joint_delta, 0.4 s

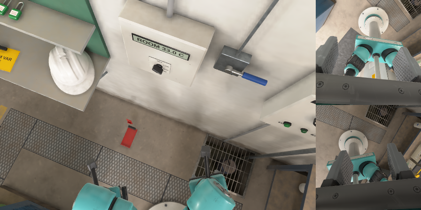R joints -42 15 80 -31 98 35, 493 -119 1393, 19 -19 -96, 5 -98 20, 60. L joints -31 13 77 -17 100 30, 497 185 1369, 0 0 -100, 0 -100 0, 94. Camera 554 33 2152, 25 -6 -97, -17 -98 2

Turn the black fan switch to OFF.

R512583519323383506500 L501500500500500499500
